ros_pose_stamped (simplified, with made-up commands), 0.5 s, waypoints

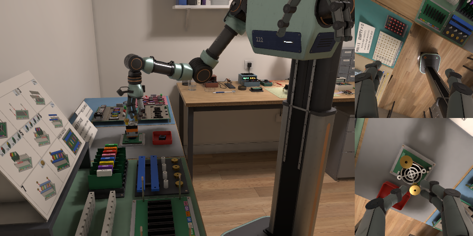R 523 -383 110, 1 0 -100, 17 -99 0, 26, tips 0 -22 146, 12 21 147, -12 21 147. L 411 362 495, 0 0 -100, 0 -100 0, 126, tips 0 75 145, 12 -74 147, -12 -74 147. Base. Camera 948 782 526, -45 -83 -33, -88 48 0
right_pose: {position: {x: 0.5229, y: -0.3827, z: 0.1097}, orientation: {x: -0.997, y: -0.083, z: -0.003, w: 0.000}}
right_gripper: {position: 0.0258}
right_thumb: {thumb_x: 0.0000, thumb_y: -0.0220, thumb_z: 0.1458}
right_index: {index_x: 0.0115, index_y: 0.0208, index_z: 0.1467}
right_middle: {middle_x: -0.0115, middle_y: 0.0210, middle_z: 0.1470}
left_pose: {position: {x: 0.4108, y: 0.3622, z: 0.4953}, orientation: {x: 1.000, y: 0.000, z: -0.001, w: 0.000}}
left_gripper: {position: 0.1261}
left_thumb: {thumb_x: 0.0000, thumb_y: 0.0751, thumb_z: 0.1454}
left_index: {index_x: 0.0115, index_y: -0.0741, index_z: 0.1465}
left_middle: {middle_x: -0.0115, middle_y: -0.0741, middle_z: 0.1465}
base: {forward: 0.0000, left: 0.0000, turn_left: 0.000}

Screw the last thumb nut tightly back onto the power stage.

right_pose: {position: {x: 0.5216, y: -0.3845, z: 0.1090}, orientation: {x: -0.795, y: -0.607, z: -0.001, w: 0.002}}
right_gripper: {position: 0.0261}
right_thumb: {thumb_x: 0.0000, thumb_y: -0.0217, thumb_z: 0.1457}
right_index: {index_x: 0.0115, index_y: 0.0206, index_z: 0.1463}
right_middle: {middle_x: -0.0115, middle_y: 0.0208, middle_z: 0.1470}
left_pose: {position: {x: 0.4107, y: 0.3620, z: 0.4954}, orientation: {x: 1.000, y: 0.000, z: 0.000, w: 0.000}}
base: {forward: 0.0000, left: -0.0001, turn_left: 0.000}
